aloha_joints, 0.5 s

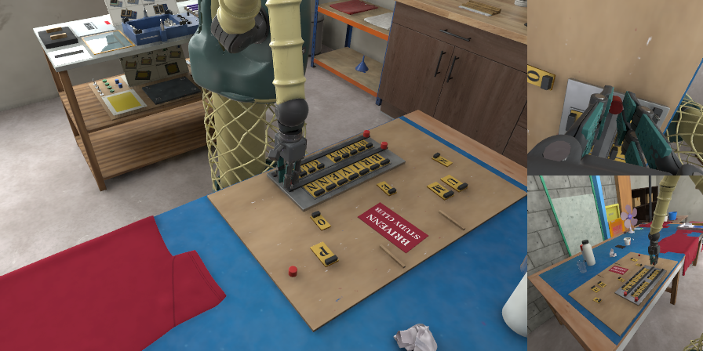R joints 148 16 -25 128 0 -17 77, 510 -468 77, 0 0 -100, -96 28 0, 18. Torso joints 604. Base. Camera 1056 -1213 845, -50 58 -64, 76 65 0
[2.590, 0.280, -0.430, 2.231, 0.008, -0.301, 1.341, 0.16, 0.604, 0.000, 0.000, 0.000]

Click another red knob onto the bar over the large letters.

[2.569, 0.265, -0.402, 2.232, 0.024, -0.288, 1.355, 0.00, 0.604, 0.000, 0.000, 0.000]
